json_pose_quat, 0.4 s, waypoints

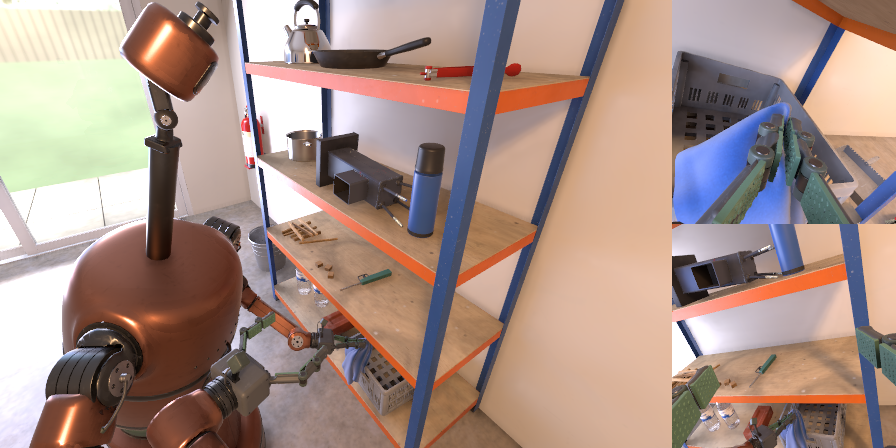R 488 -73 911, 45 89 -7, 89 -45 -2, 138. L 587 391 355, 95 24 -17, 27 -95 15, 4. Camera 659 -537 1455, -16 85 -49, 98 18 -1
{"right": {"position": [0.488, -0.073, 0.911], "rotation": [0.364, -0.629, -0.376, -0.575], "gripper": 0.138}, "left": {"position": [0.587, 0.391, 0.355], "rotation": [0.029, -0.751, -0.154, -0.642], "gripper": 0.004}}

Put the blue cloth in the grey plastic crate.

{"left": {"position": [0.727, 0.466, 0.303], "rotation": [0.094, -0.791, -0.170, -0.580], "gripper": 0.000}}
